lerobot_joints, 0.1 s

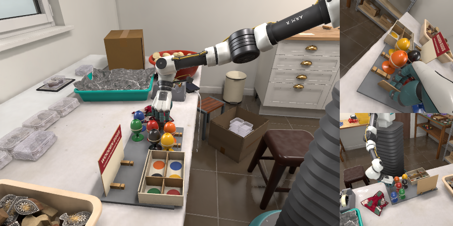R joints 23 53 38 87 -76 -92, 353 -608 50, 0 0 -100, 73 68 0, 7, tips 15 36 125, 24 57 126, 6 59 126, -10 41 66, -21 39 60. Torso joints 396. Base. Camera 759 5 546, -49 -70 -52, -81 58 -2
{"j1.pos": 23.0, "j2.pos": 53.3, "j3.pos": 37.7, "j4.pos": 87.3, "j5.pos": -76.5, "j6.pos": -92.3, "grip.pos": 7, "thumb_x.pos": 15.5, "thumb_y.pos": 36.1, "thumb_z.pos": 124.7, "index_x.pos": 24.0, "index_y.pos": 56.9, "index_z.pos": 126.0, "middle_x.pos": 6.1, "middle_y.pos": 59.0, "middle_z.pos": 125.9, "ring_x.pos": -9.9, "ring_y.pos": 40.5, "ring_z.pos": 65.7, "little_x.pos": -21.1, "little_y.pos": 39.2, "little_z.pos": 59.6, "t1.pos": 396.3, "forward.pos": 0.0, "left.pos": 0.0, "turn_left.pos": 0.0}

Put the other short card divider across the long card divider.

{"j1.pos": 23.0, "j2.pos": 53.3, "j3.pos": 37.7, "j4.pos": 87.3, "j5.pos": -76.5, "j6.pos": -92.3, "grip.pos": 0, "thumb_x.pos": 15.5, "thumb_y.pos": 41.1, "thumb_z.pos": 123.7, "index_x.pos": 24.0, "index_y.pos": 49.9, "index_z.pos": 125.0, "middle_x.pos": 6.1, "middle_y.pos": 53.0, "middle_z.pos": 124.9, "ring_x.pos": -10.0, "ring_y.pos": 40.4, "ring_z.pos": 65.9, "little_x.pos": -21.6, "little_y.pos": 39.3, "little_z.pos": 59.2, "t1.pos": 396.3, "forward.pos": 0.3, "left.pos": 0.0, "turn_left.pos": 0.0}
